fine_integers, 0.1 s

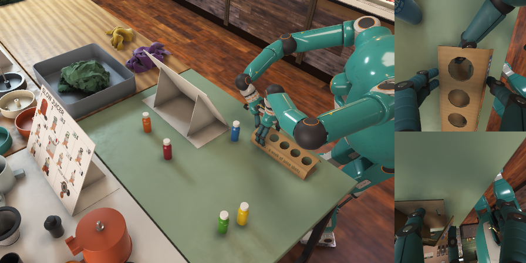R 400 64 24, -61 24 -76, -46 -88 9, 126, tips 0 -75 146, 12 74 147, -12 74 147. L 405 150 46, -5 -7 -100, -61 -79 9, 87, tips 0 57 145, 12 -47 147, -12 -47 147. Base. Camera 509 1200 1052, 13 -70 -70, -98 -19 1
39968,6439,2391,-27731,7391,10636,12610,0,-7518,14575,1152,7368,14672,-1151,7368,14672,40532,14998,4585,28920,-9886,-428,8720,0,5688,14487,1152,-4748,14677,-1151,-4736,14656,0,0,0

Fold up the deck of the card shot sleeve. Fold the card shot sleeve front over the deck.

39811,6244,1819,-28038,7696,10721,11670,0,-6901,14808,1152,7360,14675,-1151,7360,14675,40831,15464,4382,29020,-9881,-433,7182,0,4743,14576,1152,-4647,14686,-1152,-4623,14668,0,-1,1
